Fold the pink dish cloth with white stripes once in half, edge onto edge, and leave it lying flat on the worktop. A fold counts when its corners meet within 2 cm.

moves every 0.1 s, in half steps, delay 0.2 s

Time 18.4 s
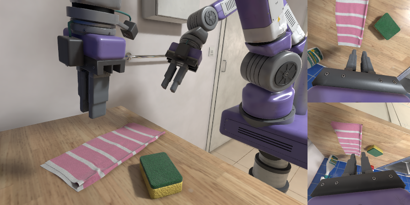C517 R508529370456582464585526454018e595452425 L470528320486598511576517437018e540447351

R500500500
hold
hold
hold
hold
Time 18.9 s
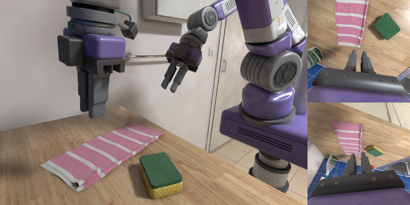C517 R508529370456582464585526454018e595452425 L470528320486598511576517437018e540447351

done
